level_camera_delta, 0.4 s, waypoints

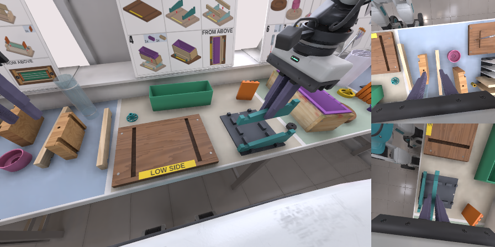R 232 262 261, 0 100 1, -25 -1 97, 11. L -408 236 224, 0 100 0, -96 0 -28, 42. Base. Head -13 50. Camera 379, 0 77 64, 100 0 0

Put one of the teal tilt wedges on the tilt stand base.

R429477488499468500489 L500500500500500500499 B500500500 E501500
